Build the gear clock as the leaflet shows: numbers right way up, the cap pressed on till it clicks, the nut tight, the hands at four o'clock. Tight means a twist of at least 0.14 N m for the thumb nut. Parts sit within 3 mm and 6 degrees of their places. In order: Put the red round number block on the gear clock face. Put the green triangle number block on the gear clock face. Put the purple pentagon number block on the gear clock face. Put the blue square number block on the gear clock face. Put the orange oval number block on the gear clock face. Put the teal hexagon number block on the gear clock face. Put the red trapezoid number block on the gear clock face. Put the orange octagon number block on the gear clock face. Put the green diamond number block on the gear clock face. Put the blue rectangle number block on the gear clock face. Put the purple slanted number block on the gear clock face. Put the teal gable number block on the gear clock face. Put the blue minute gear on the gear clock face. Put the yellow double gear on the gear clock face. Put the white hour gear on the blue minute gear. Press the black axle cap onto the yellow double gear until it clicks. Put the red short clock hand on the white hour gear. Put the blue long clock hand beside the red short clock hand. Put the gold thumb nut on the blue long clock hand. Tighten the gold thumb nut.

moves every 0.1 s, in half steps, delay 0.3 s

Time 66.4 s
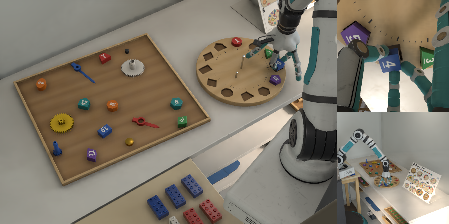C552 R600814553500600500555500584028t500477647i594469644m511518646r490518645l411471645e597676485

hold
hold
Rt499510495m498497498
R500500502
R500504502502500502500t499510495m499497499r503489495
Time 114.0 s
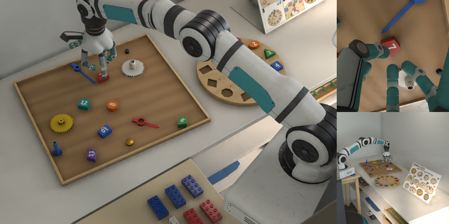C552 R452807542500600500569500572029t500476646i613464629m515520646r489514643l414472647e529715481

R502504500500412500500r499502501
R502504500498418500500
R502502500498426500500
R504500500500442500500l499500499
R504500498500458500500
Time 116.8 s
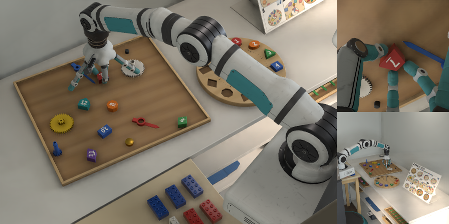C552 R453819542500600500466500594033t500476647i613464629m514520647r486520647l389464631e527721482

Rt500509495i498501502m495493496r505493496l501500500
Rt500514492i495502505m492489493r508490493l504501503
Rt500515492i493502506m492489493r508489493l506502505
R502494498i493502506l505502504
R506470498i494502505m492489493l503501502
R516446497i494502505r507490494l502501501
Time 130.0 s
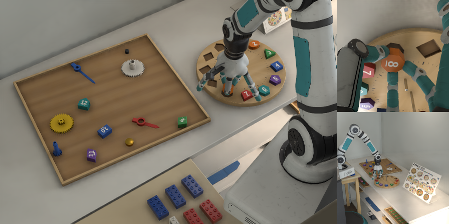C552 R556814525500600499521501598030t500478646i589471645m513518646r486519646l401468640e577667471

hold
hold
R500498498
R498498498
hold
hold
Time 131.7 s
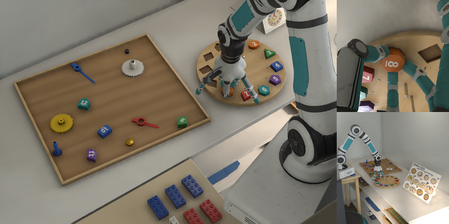C552 R556817525504600501522498598030t500478646i589471645m513518646r486519646l401468640e575669473

Rt500507497m495495497r505495497
Rt500501500m499499500r501499500
Rt500499500m501500500r500501500
Rm501500500
Rt500499500m501501500r500500499
Rt500499500r499501500
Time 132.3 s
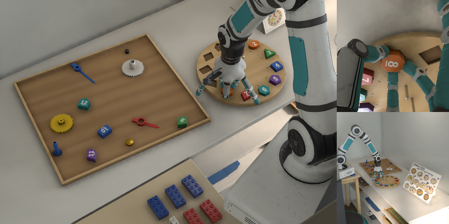C552 R556817525504600501522498598031t500477646i589471645m514519646r486519647l401468640e575669473

Rt500497500m502502500r498502500
Rm502502500
Rt500497500m502503500r499501500
hold
R500490498
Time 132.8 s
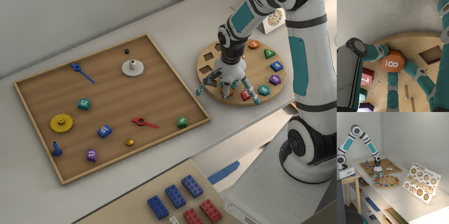C552 R556818525504600501522498598036t500475645i589471645m515520646r484521646l401468640e575669473

R500466498t500498501
R490444491500496500500t500499501i510497495l494498496
R470434472500484502500i513495492m500500501r500501500
R445438455498470502500i513495492l490497492
R425452440498456502500i512496491
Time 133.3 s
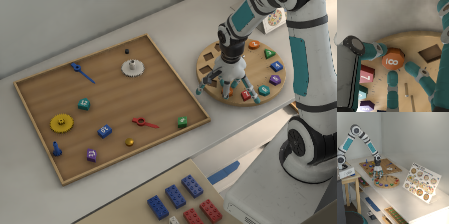C552 R555811524504600501520498598039t500472646i591471644m516522646r484522646l400467640e577666468

R414464431498446502500i509497493l495498496
R410468427498442504500i507498494l496499496
R414470431496444504500l496499496
R422474437498452504500i503499498
R435484448498464504500
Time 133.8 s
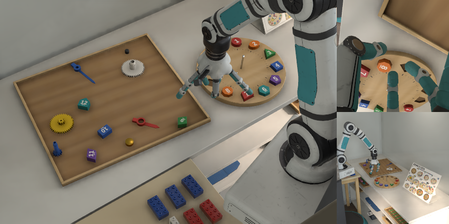C552 R537799509503600501484499599040t500472646i608465633m516522647r484523646l391465633e575660453

R456502463498478502500i502499499
R475512481498490502500
R490508491
hold
R504498500
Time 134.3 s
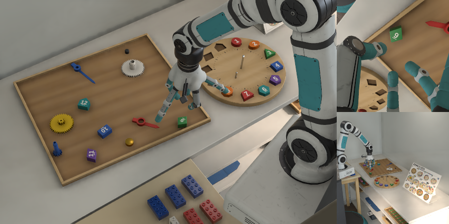C552 R519796495501600500451500587040t500472646i613463629m516522647r484523646l387464629e571660448

hold
hold
R502522500500498500500t500501500i501500499m499499500
R502546502500496500500r500499500
R502558502500494500500t500506498i500501500m497496498r503496498l502500502
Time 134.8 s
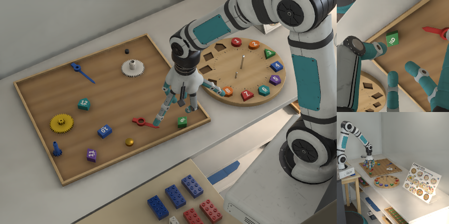C552 R518797495500600500451500587040t500472646i612464630m516522647r484523646l387464629e571660448

R502560502500492500500t500501500i502499498m499499500r501498500l500499500
R504556500t500503499i502499498m498497499r502498499l501500501
R504550500t500498501i503499497m501501501r499501501l499500499
R502542498t500499501r500501501
R502532500
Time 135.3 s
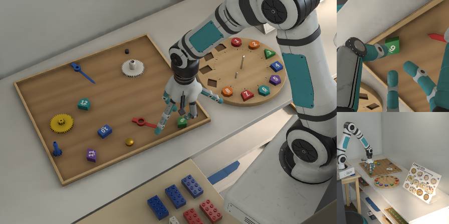C552 R518810495501600500447501585034t500475646i610464631m515520646r485520646l388463629e562666457

R502516500i503499497
R502504500i503499497
hold
hold
R502494500t500494501m502503500r498502500
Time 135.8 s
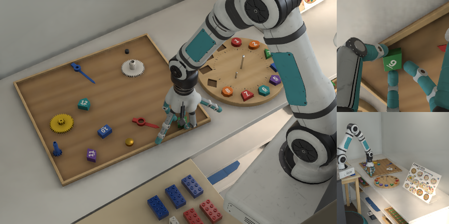C552 R519819495501600500447501585035t500475646i611464631m515521647r485521647l387463629e558669460

R502486500t500490501m504506500r496505500
R502474500t500492500r496505500
R502464500t500497500
R502464500
R502468500t500501500
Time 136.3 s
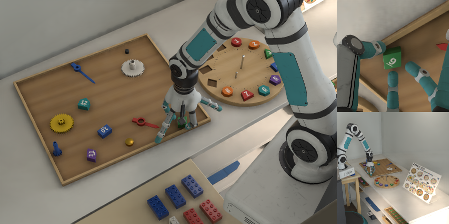C552 R519816495500600500447500585047t500467647i612464630m518525647r482525647l387463629e560667459

R502476500
R502486500
hold
hold
hold
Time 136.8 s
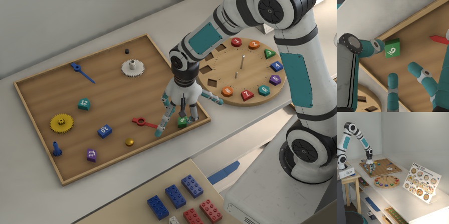C552 R519809495500600500447500585050t500467647i612464630m519527647r481527647l387463629e564664455

Rt500504500i501499499m498497500r502497500
Rt500502499m499498499r501498499l501500501
R504498498t500507498i499500500m496495498r503495498l503501503
Rt500503500i501500499m498498500r501498500l500500501
R502498500t500502500i500500499m499499500r501499500
Rt500506497i497501503m497495498r504495498l502501502
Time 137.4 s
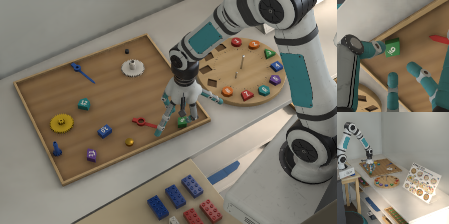C552 R519809495500600500447500585043t500471646i612463630m517524646r483524646l388463630e564664455

Rt500501501i501500499m499499501r501499501l500500499
R502506500t500499501m501501501r499501501
R502516500t500502499i499500501m499498499r501498499l499500499
R502526500t500499500i501500499m500499500r500500501l497499497
R502532500t500504499i499500501m497497499r503497499l497499498
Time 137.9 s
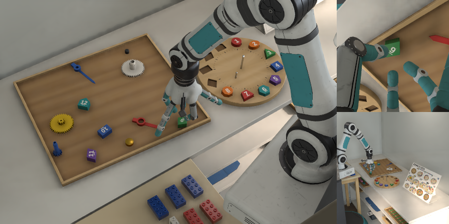C552 R519810495500600500447500585037t500474646i612464630m516522646r484522646l391465633e563664455

R502530500t500507497i494502505m496494497r504494497l501500500
R502526500t500498501i501500499m500501501r500500501l497499497
R502518500r498502502
R504510500t500495503
R502504500
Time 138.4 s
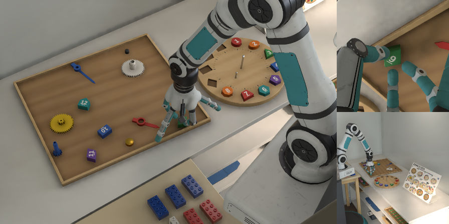C552 R518818495500600500447500585030t500477645i610464632m513518645r487518646l390464631e559668460

hold
R502502500
Rt500498501
Rt500496501m501501500r499502500
R502494500t500492501m503504500r497505500
R502486500t500488501m504506500r496506500
R502474500t500493500
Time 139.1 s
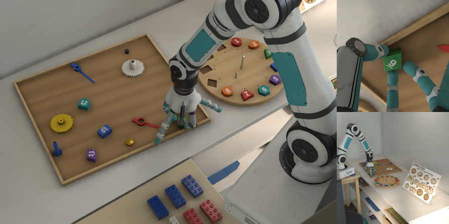C552 R519819495501600500447501585035t500475646i612464629m515521647r485521647l388464630e558669460

R502464498t500499500
R502464500m501501500
R502468500
R502476500
R504486500
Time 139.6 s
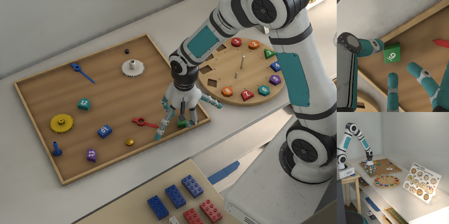C552 R519811495500600500447500585050t500467647i612464629m519526647r481526647l388464629e562666457

R502494500
hold
hold
hold
R504498500500480500500t500504500m498497500r502496500
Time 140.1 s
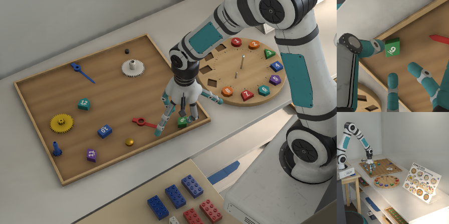C552 R518809495500600500447500585050t500467647i612464629m519526647r481526647l388464629e564664455

R504496500500458500500t500502499m499499499r501498499
R504496500500440502500t500507497i498501502m497495498r504495497l502501502
R502498500500432502500t500503500i501500500m499498500r502498500l499500500
R502498500500440500500t500502500i500499500m499499500r501498500l500499500
R504498500500456500500t500505498i496501503m497496498r503495498l503501502
R504498500500476500500t500500501i500500499m500499501r500500501l500500499
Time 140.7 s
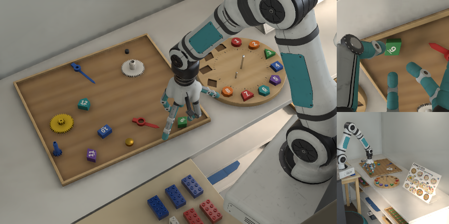C552 R519808495500600500417500556039t500473645i612464630m517523645r484522645l388464630e564664455

Rt500502500i500501500m499498500r501499500l500500499
Rt500497502i503499498m502502502r499502502l497499498
Rm501501501l499500500
R502500500t500500501m500500501r500500501l499500500
R502508500t500502499m499499499r501498499l501500501
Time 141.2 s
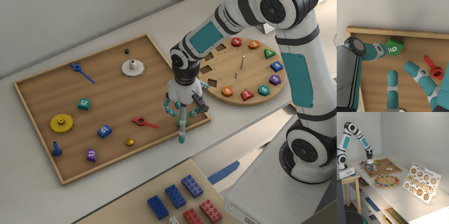C552 R519808495500600500407500537036t500474646i612464630m516521646r485521646l388464629e564664455

R502518498t500506498i498501502m497496498r503495498l502501502
R502526498t500501500i500500499m499499500r501500500l500500499
R502530500t500499501i500500499r500501501l499500499
R502530500r499502501l497499497
R502526500
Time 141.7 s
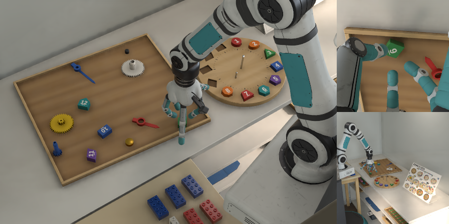C552 R519811495500600500407500537032t500477645i612464630m515520646r486519646l389464631e562666457

R502518500t500499500i500500501
R502510500
R502504500i500500501
hold
hold
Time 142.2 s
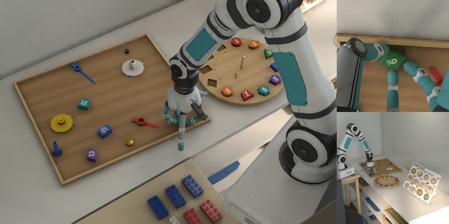C552 R519819495500600500407500537035t500475646i613463629m515521647r485521647l388464630e558669460

Rt500502501m498497500r502497500l499500499
Rt500504501m497496500r503495500
Rm497496500
Rt500506500m497496500r503495500
Rt500507500m497496500r504495500l498499498
